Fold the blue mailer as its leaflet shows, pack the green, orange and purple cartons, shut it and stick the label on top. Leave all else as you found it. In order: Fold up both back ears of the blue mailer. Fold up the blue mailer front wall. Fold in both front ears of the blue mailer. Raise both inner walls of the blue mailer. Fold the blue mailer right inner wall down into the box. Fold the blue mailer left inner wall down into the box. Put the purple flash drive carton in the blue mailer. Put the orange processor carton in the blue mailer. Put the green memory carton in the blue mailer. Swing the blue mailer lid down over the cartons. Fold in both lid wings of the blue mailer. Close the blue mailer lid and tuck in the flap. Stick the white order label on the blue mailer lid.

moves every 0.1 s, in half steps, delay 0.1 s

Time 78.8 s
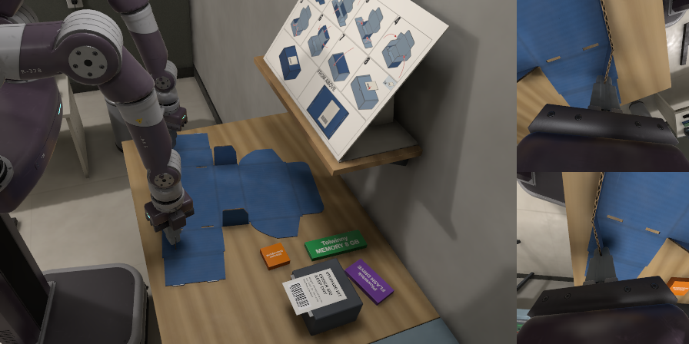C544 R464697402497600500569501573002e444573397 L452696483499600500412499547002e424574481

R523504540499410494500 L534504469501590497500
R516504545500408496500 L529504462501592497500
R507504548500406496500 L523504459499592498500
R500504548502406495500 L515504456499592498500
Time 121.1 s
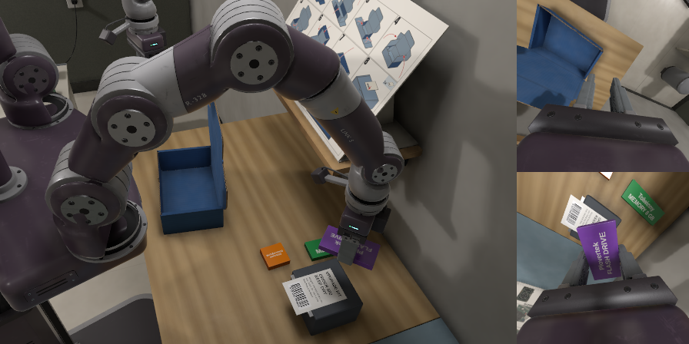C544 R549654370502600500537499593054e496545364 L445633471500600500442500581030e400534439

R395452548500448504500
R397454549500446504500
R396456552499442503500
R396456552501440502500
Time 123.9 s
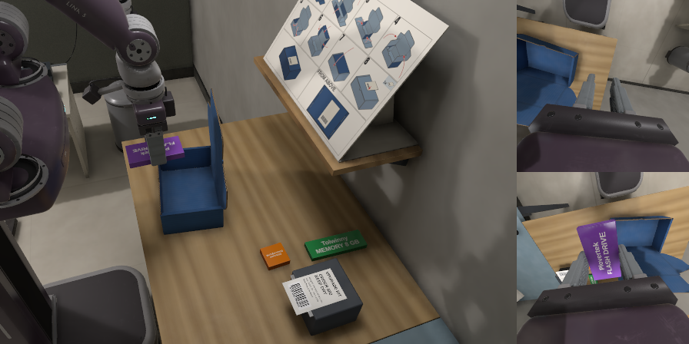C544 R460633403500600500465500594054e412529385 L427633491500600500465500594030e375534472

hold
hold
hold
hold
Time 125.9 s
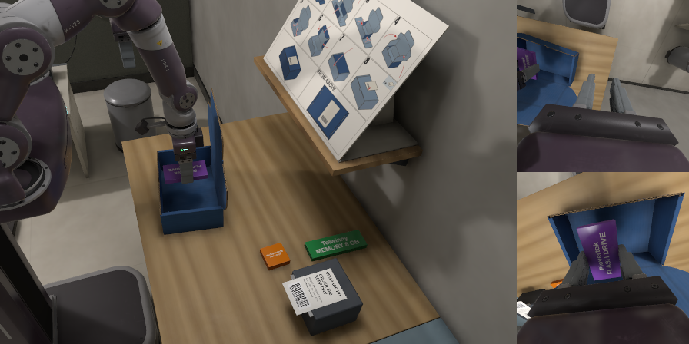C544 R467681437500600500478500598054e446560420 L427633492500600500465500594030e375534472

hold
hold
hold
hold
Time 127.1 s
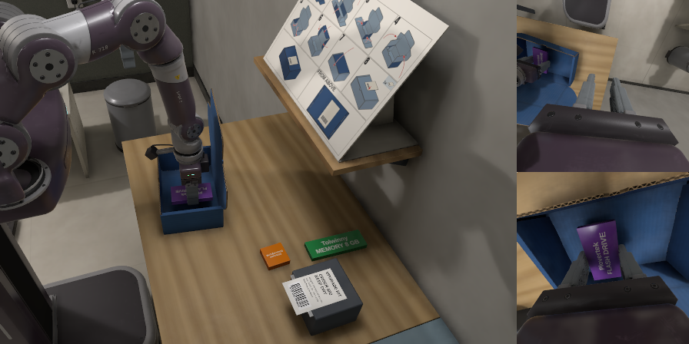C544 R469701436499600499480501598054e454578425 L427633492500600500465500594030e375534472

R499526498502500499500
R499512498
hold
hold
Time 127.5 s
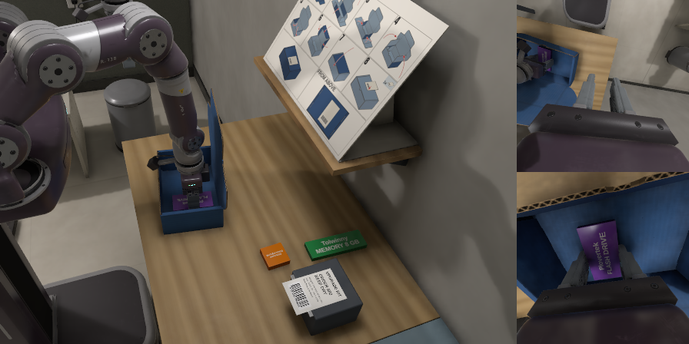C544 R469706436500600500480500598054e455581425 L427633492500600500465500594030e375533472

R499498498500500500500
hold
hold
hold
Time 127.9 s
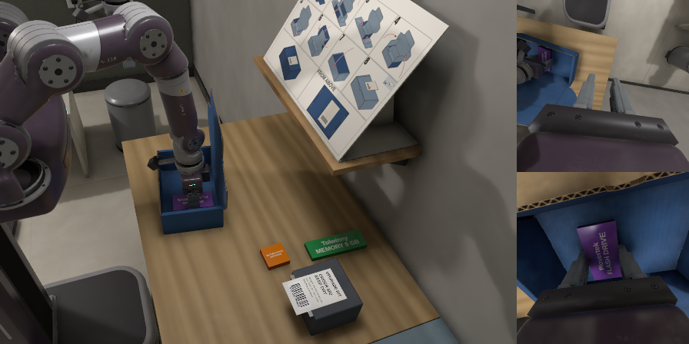C544 R469706436500600500480500598054e455581425 L427633492500600500465500594030e375534472

R497500499500500500513
hold
hold
R500498500
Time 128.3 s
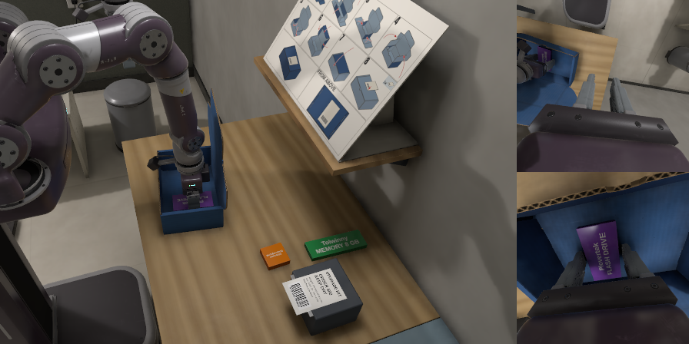C544 R469706436500600500480500598067e455581425 L427633492500600500465500594030e375534472

R499496498
R497484499
R497466499
R497426499
R497388495
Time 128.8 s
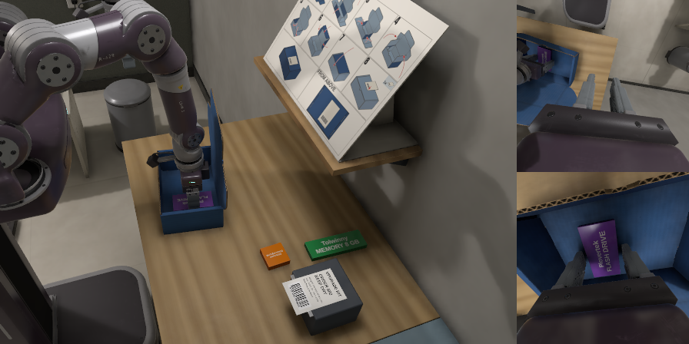C544 R469701436500600500480500598067e453573423 L427633492500600500465500594030e375534472

R499386470
R499408436500498500500
R506432412500502500500
R510450397498508501500
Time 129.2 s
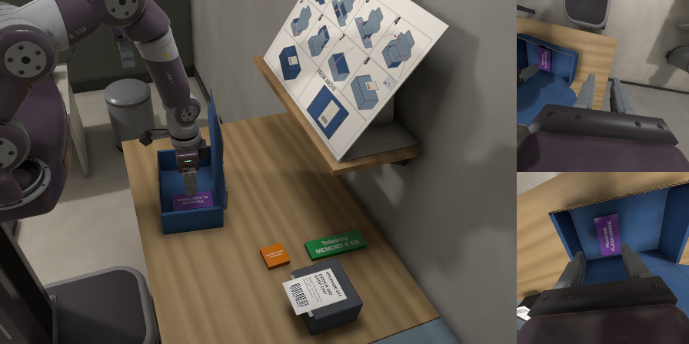C544 R469678428501600501479499598067e447554410 L427633492500600500465500594030e375534473

R515466390496514502500
R522478386498518501513
R533490390498518501500
R545498391498518501500
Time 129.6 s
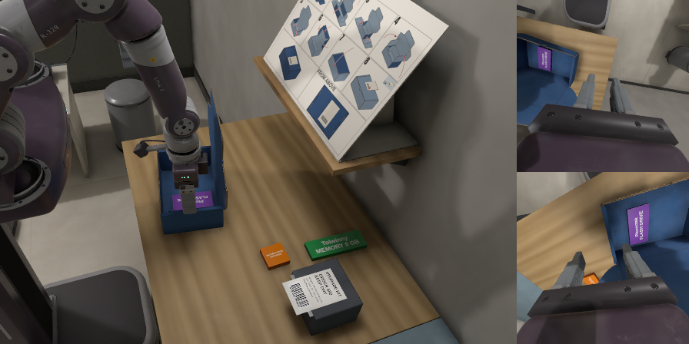C544 R474672404500600502490498599080e449549394 L427633492500600500465500594030e375534473

R562506405496512500500
R579512422496506500500
R593520448497496499500
R605526474497486499500
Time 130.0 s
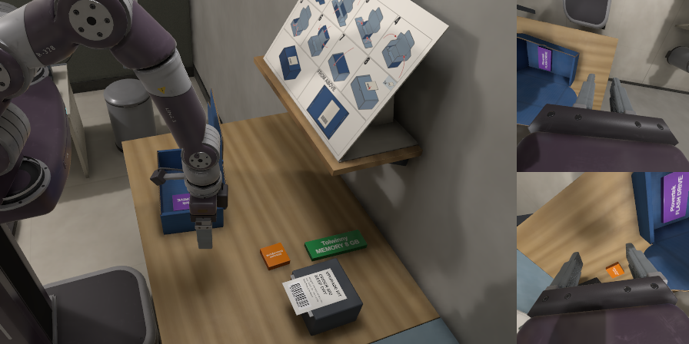C544 R489674386499600501497499600080e458556383 L427633491501600500465500594030e375534472

R605534504497478499500
R600540527499472498500
R593550539498468496500
R584560545500468496500
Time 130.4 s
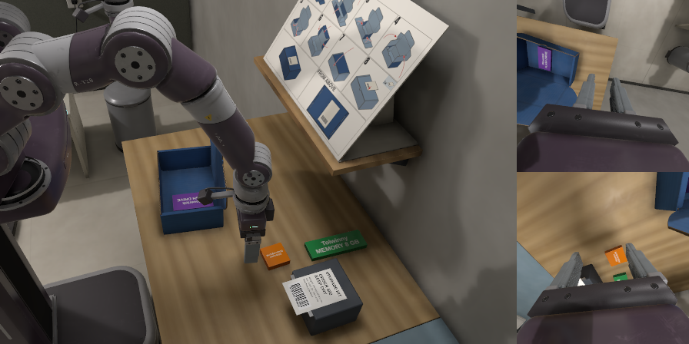C544 R511682388498600500479499598080e470572386 L427633491500600500465500594030e375534472

R560558539501474497500
R536548525501480497500
R517528512
R504510505500496496500
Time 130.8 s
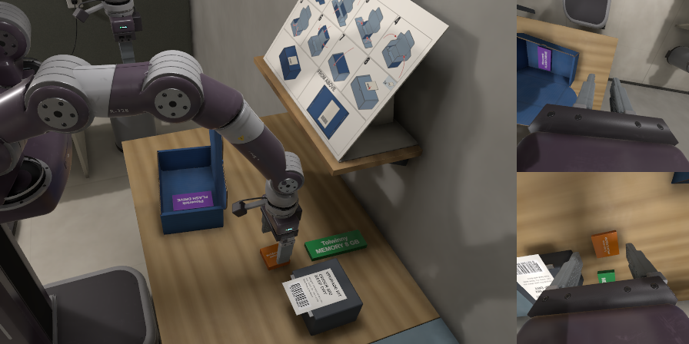C544 R523694394499600500462499593080e475586389 L427633492500600500465500594030e375533472

hold
R498498501
hold
R501514502
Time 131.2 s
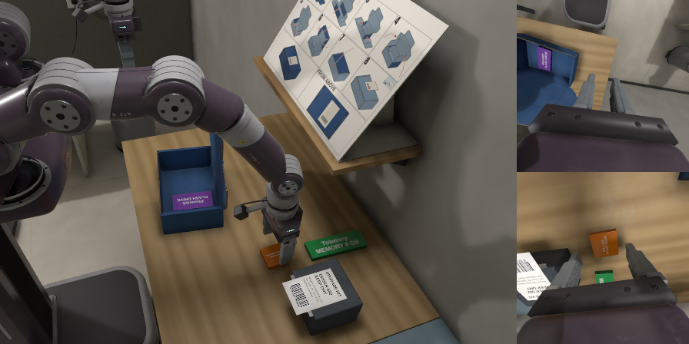C544 R523694395500600500461500592080e475586389 L427633492500600500465500594030e375534472

R502534504500502500500
R500544504
R499544503
R498536501
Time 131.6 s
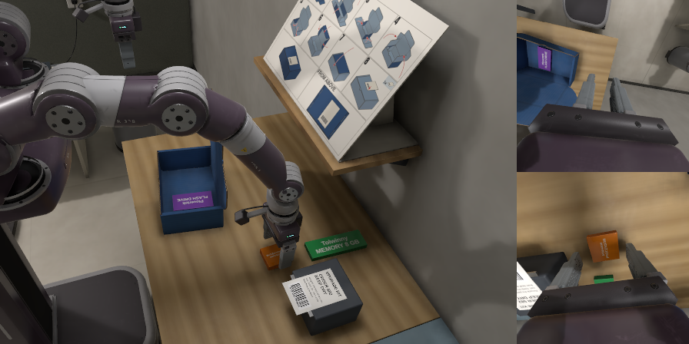C544 R523702395500600500462500593080e477594390 L427633492500600500465500594030e375534472

R498526501500502500500
R498514501
hold
hold
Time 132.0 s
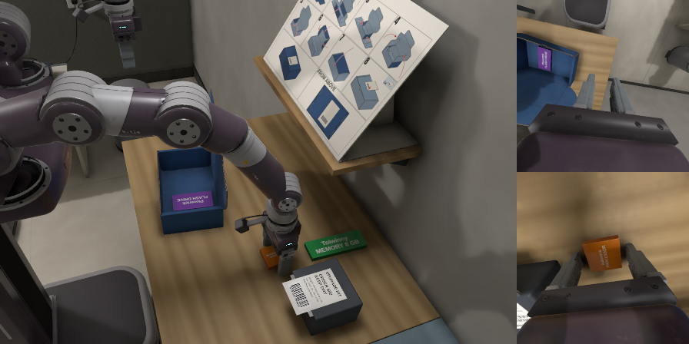C544 R523707395499600500463500593080e477598390 L427633492500600500465500594030e375533472

R497498499499500498466
hold
hold
hold
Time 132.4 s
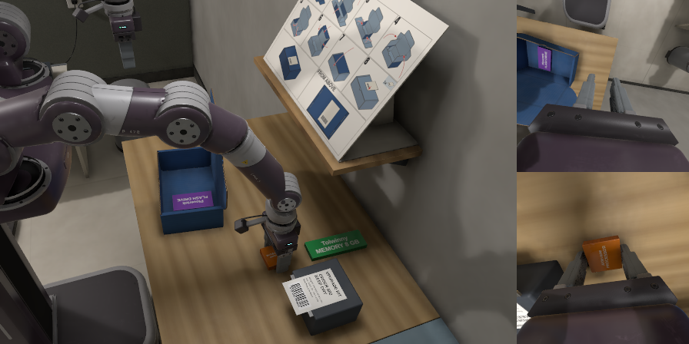C544 R523707395500600500463500593055e477598390 L427633492500600500465500594030e375534472

hold
hold
R498486501
R495470498500502500500
R472440487500512500500
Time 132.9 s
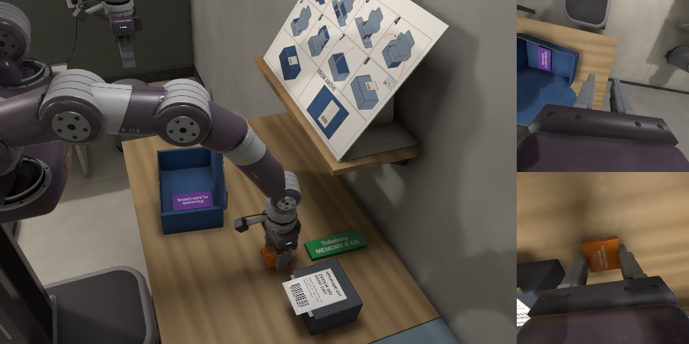C544 R523704395500600500463500593055e476595390 L427633492500600500465500594030e375534472

R445414472501526502500
R424410464501532502500
R411420464501532502500
R402430473499530503500
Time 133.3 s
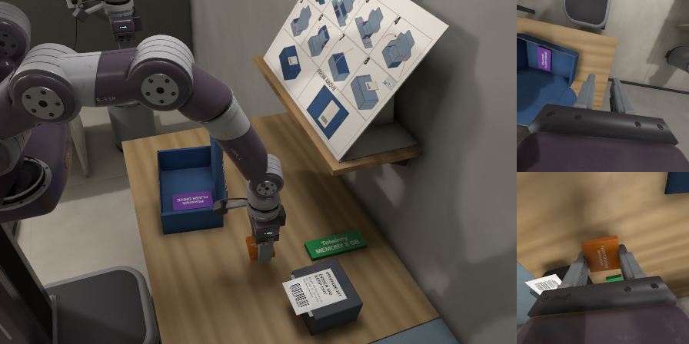C544 R509686389502600500484500599055e468571386 L427633491500600500465500594030e375534472

R396436484500526504500
R393442507500520504500
R394448533499514503500
R408458562501502502500
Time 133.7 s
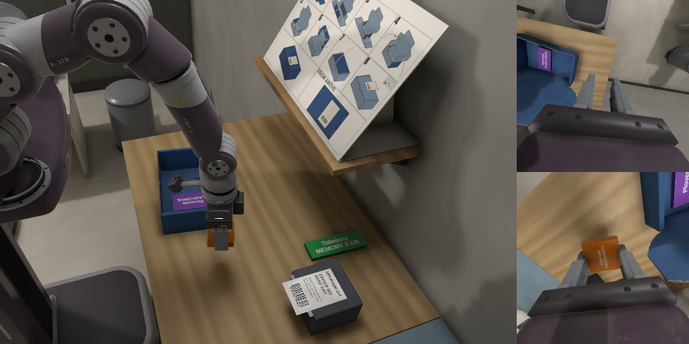C544 R487674390501600500500500600055e454554387 L427633491500600500465500594030e375534473

R420466585502492504500
R434478601502484504500
R447488610501482502500
R457496617501482502500
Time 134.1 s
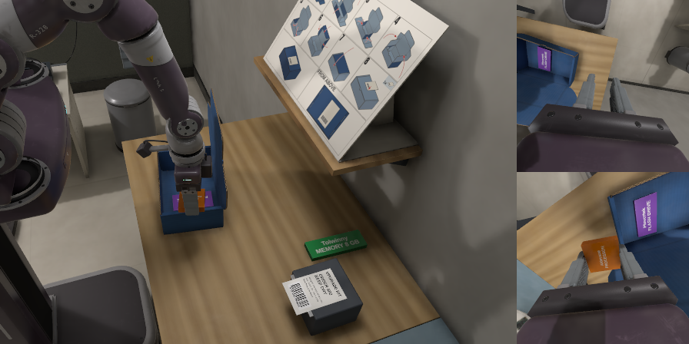C544 R472669411501600499491501600055e444548400 L427633492500600500465500594030e375534473

R464502618503482503500
R467514621503484503500
R471526619503488501500
R478542614
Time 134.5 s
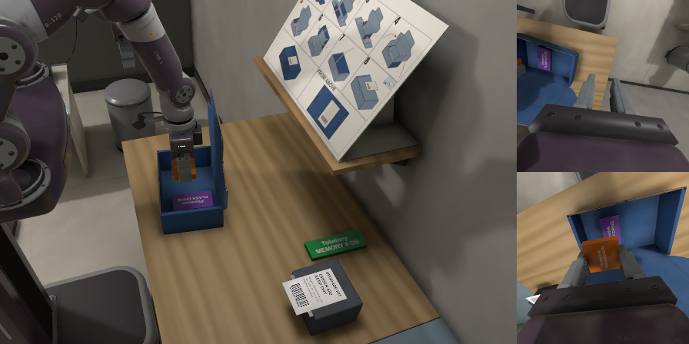C544 R466672436500600499480502598055e441552416 L427633492500600500465500594030e375534472

R481554601
R485554573
R491544544
R496524520
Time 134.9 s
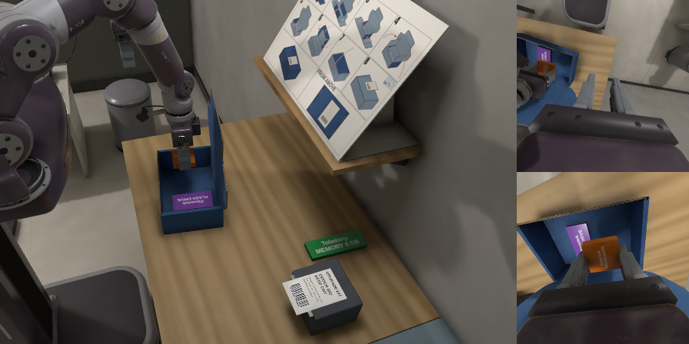C544 R463683453500600499479501598055e441563428 L427633492500600500465500594030e375534472

R495506504503500501500
hold
hold
hold
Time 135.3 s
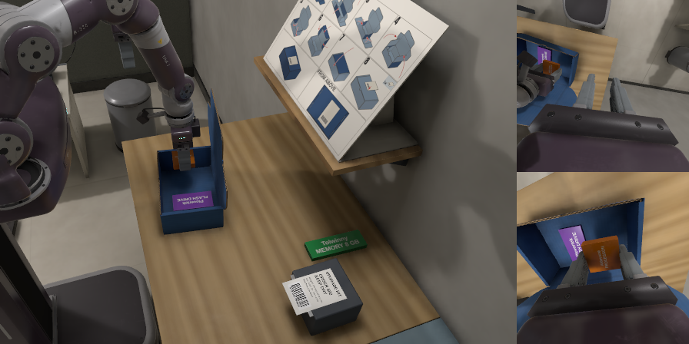C544 R463684454500600500479500598055e441564429 L427633492500600500465500594030e375534472

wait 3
R498498496
hold
R499498498
hold
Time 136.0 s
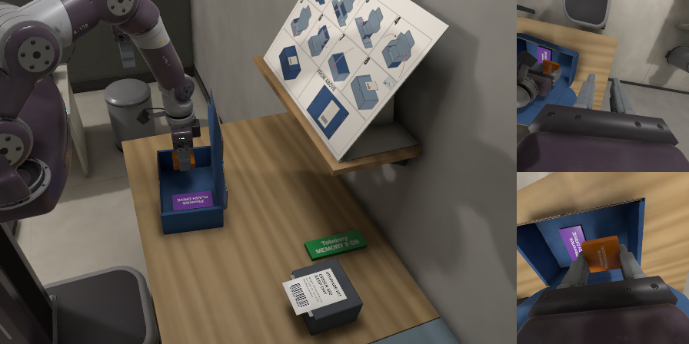C544 R463684453500600500479500598055e441564429 L427633492500600500465500594030e375534472

R503510501
R504528505
R507546506500502500500
R507558506
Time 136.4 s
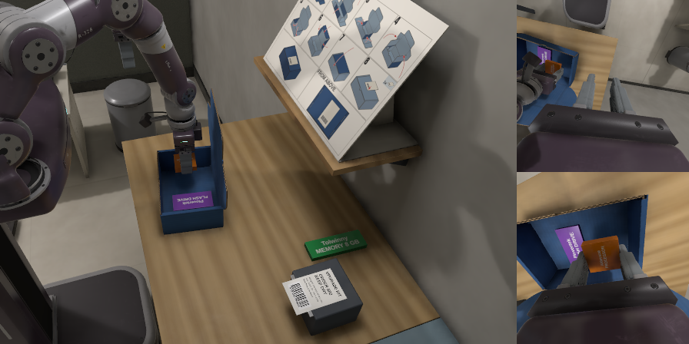C544 R464690455499600500480500598055e444570431 L427633492500600500465500594030e375534472

R503566503
R501566502
R500554500
R499536498
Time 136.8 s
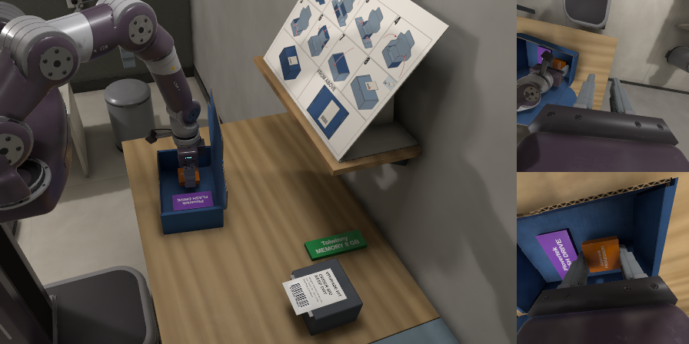C544 R465704455499600500480500598055e447582435 L427633492500600500465500594030e375534472

R499518498
hold
hold
hold
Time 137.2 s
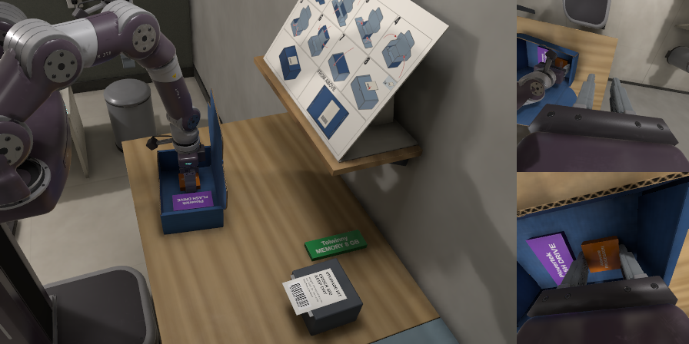C544 R465706455500600500480500598055e447584435 L427633492500600500465500594030e375534472

R497500499500500500513
hold
hold
hold
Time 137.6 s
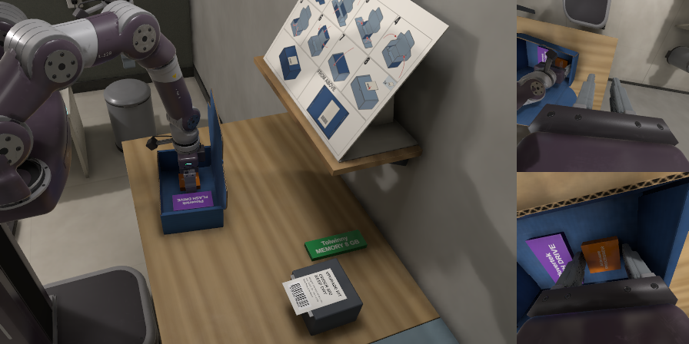C544 R465707455500600500480500598068e447584435 L427633492500600500465500594030e375534472

R499488498
R499470498
R498436496
R498394496
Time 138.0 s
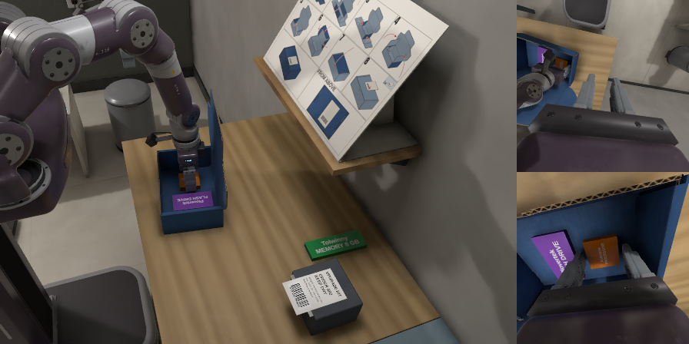C544 R465699455500600500480500598068e446578434 L427633492500600500465500594030e375534472

R499378483502500499500e478394462 Le501500502
R500384456504498498500
R505398429505498496500
R510412412506502495500
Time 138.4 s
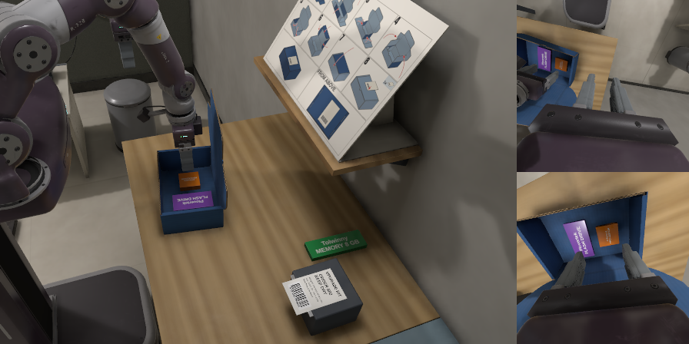C544 R465674447502600504479497598068e440555421 L427633492500600500465500594030e375533473

R516424400505508496500
R521432391504512494500
R527438391503516492500
R537444388501520493500
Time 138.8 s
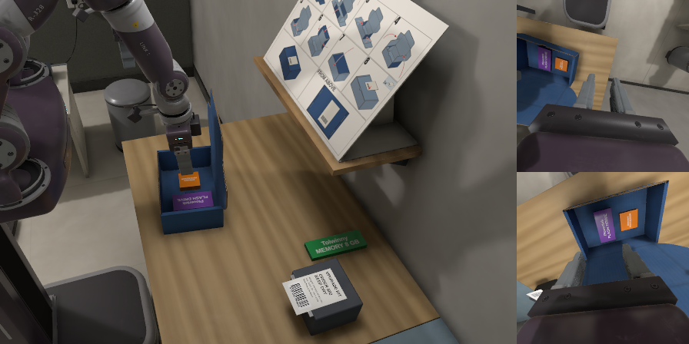C544 R470659425508599509487493599068e435541402 L427633492500600500465500594030e375533473

R549452392498522492506
R562458395498522492500
R578468402498520492500
R593484415498516490500
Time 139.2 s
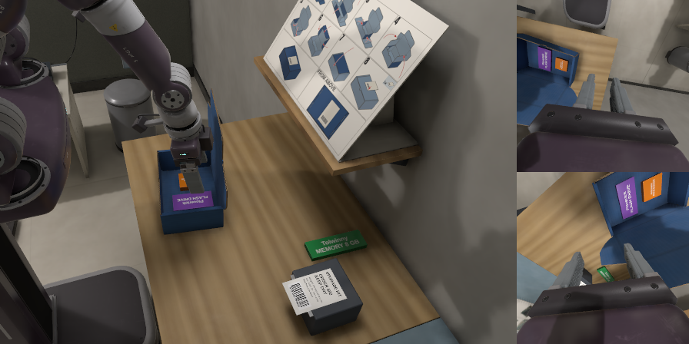C544 R483650403515599508502491600074e434537389 L427633492500600500465500594030e375533473

R608502433497508488500
R616518455497500488500
R617534477497494488500
R616550493497488488500
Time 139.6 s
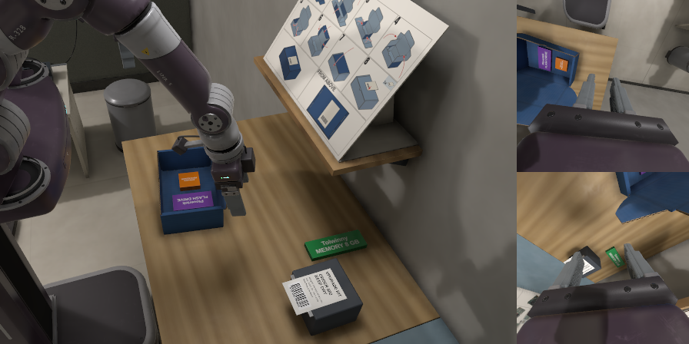C544 R508654393521597508502492600074e449546385 L427633491501600500465500594030e375533472

R610562504496484486500
R604572511496480486500
R596578517496480486500
R591580522496480486500
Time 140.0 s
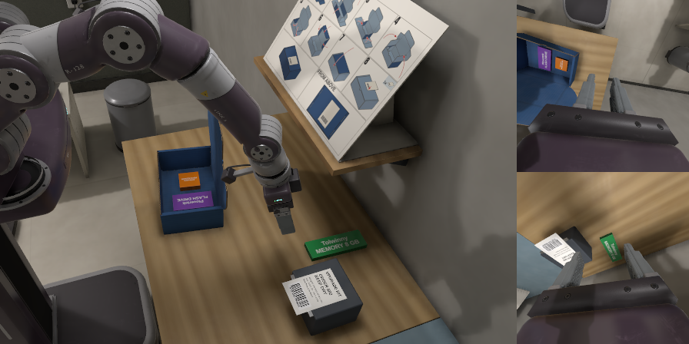C544 R531670395527596509488495599074e465565386 L427633492500600500465500594030e375533472

R588584523496480486500
R586590524498480486500
R572580522498482486500
R550560517498486490500
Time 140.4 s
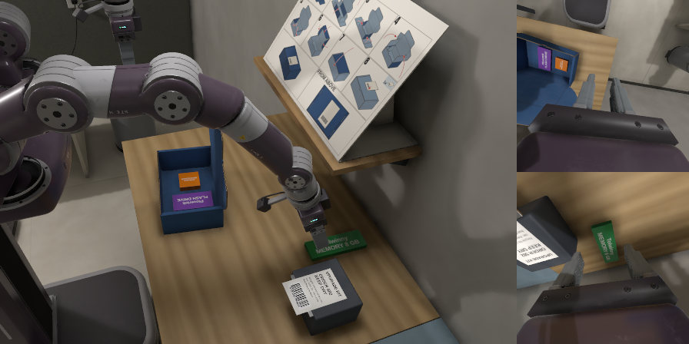C544 R549689400533594511473498596074e476590388 L427633492500600500465500594030e375533472

R529534511498492492500
R511512504
hold
hold
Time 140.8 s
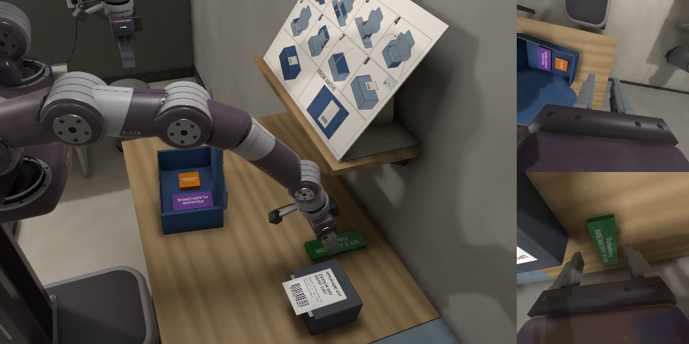C544 R553694401535593511470500595074e477597389 L427633491500600500465500594030e375533472

hold
R504518505
R510538508
R512544508
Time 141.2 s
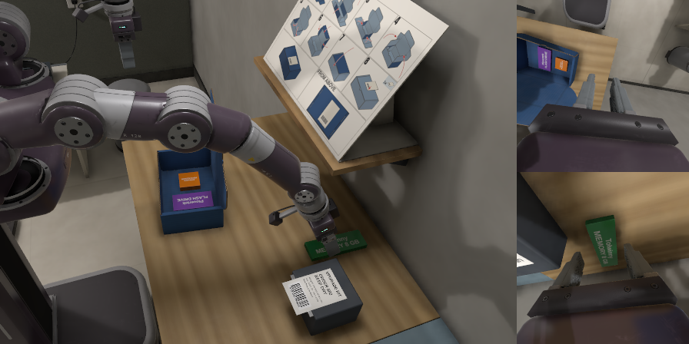C544 R554698402535593511470500595074e478603390 L427633492500600500465500594030e375533472

R512540508
R511532506
R508522503
R503510501
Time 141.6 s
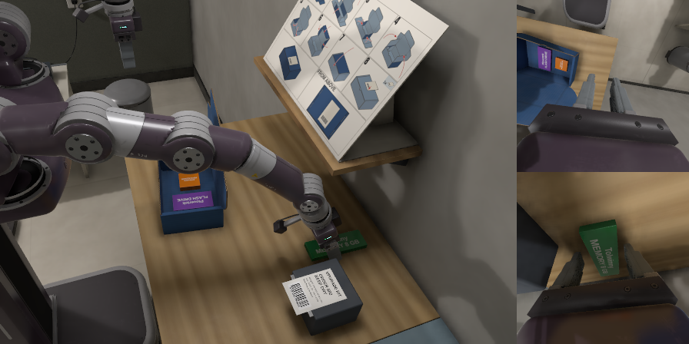C544 R557706403535593511470500595074e478614390 L427633492500600500465500594030e375533472

hold
R498498501
hold
R497498499500500500466
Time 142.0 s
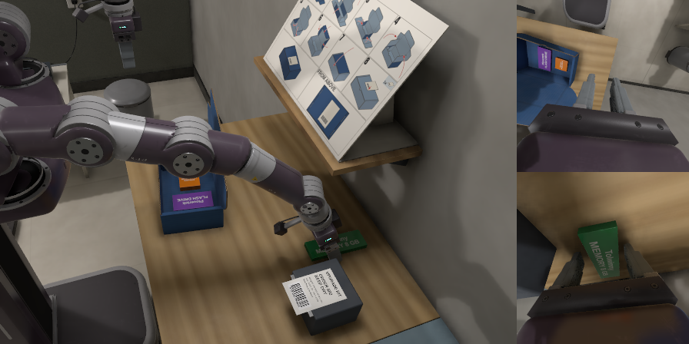C544 R557706404536593511470500595074e478615390 L427633492500600500465500594030e375533472

hold
hold
hold
hold
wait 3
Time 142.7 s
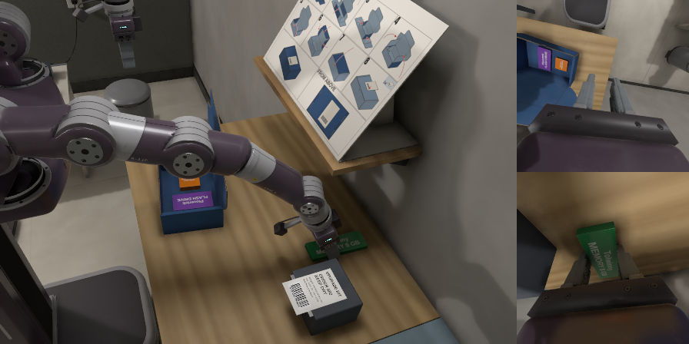C544 R557706403536593511470500595048e478615390 L427633492500600500465500594030e375533472

R496496502
hold
hold
hold
R497486499
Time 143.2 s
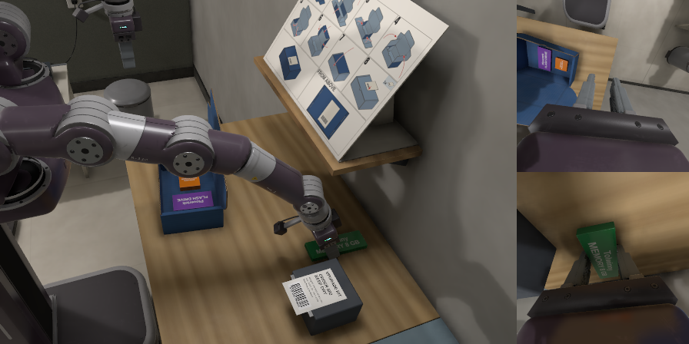C544 R557706404535593511470500595048e478615390 L427633492500600500465500594030e375533472

R492470497
R467442491502512504500
R437416483504526509500
R419406478507538515500
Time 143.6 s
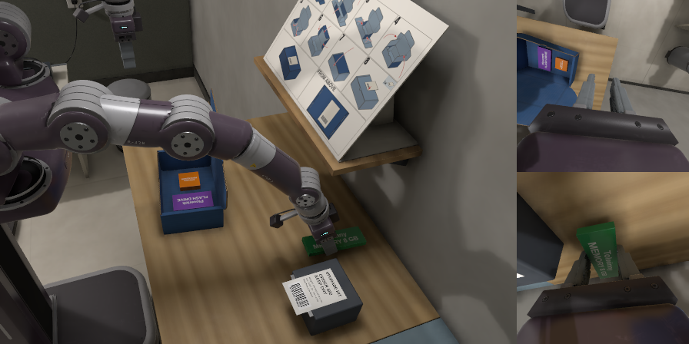C544 R550695402535593510479498598048e477596390 L427633491500600500465500594030e375533472

R415408478506546517500
R414412480506552517500
R414416480504552518500
R411416484504552518500
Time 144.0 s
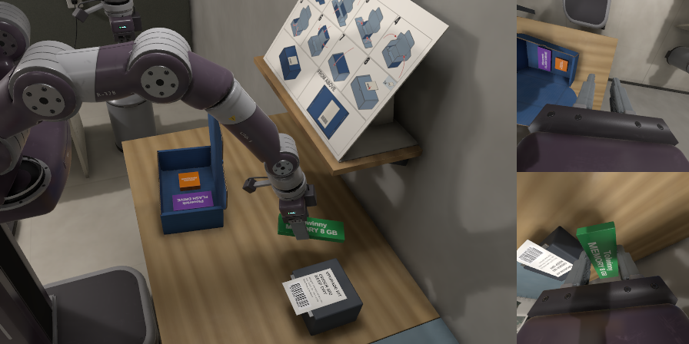C544 R532675397527596502517493598048e468570389 L427633492500600500465500594030e375533472

R410416486503552516500
R405418491502552514500
R403422494500552513500
R400430502499550512500
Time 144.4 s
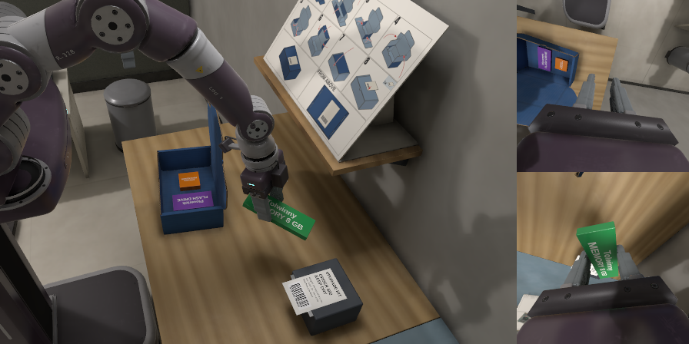C544 R512657395518598495554495584048e453551390 L427633492500600500465500594030e375533472

R396438513499546512500
R391452526496540511500
R390468538493534510500
R394490553493530508500
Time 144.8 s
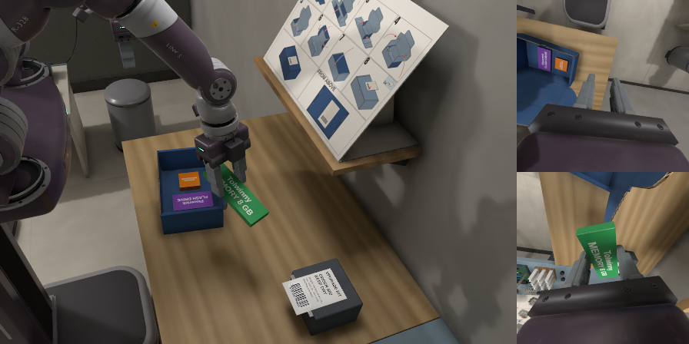C544 R490647400509599488577501564048e438540393 L427633492500600500465500594030e375533473

R401508568494524505500
R413526580493518503500
R429538585492516502500
R447548590491516500500
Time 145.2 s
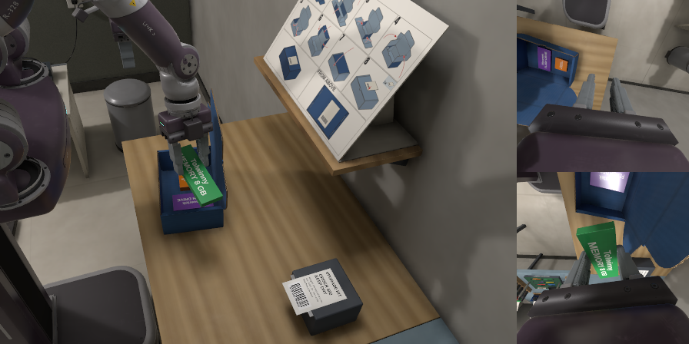C544 R471652416506598479586506551048e432541404 L427633492500600500465500594030e375533472

R459556594490516498500
R473564594490520493500
R485570591491524491500
R493580585492528488500
